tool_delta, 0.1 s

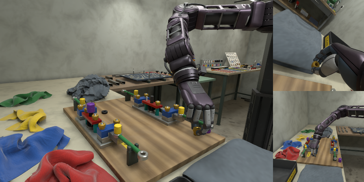R 159 192 389, 0 100 0, 31 0 -95, 14, tips 13 25 105, 20 51 106, 5 51 105, -8 36 47, -18 35 42. Base. Camera 319, 1 25 97, 100 -3 0

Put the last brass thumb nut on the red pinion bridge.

R503435496500501509486t502516495i498492497m500494497r500499501l501499501 B500500500
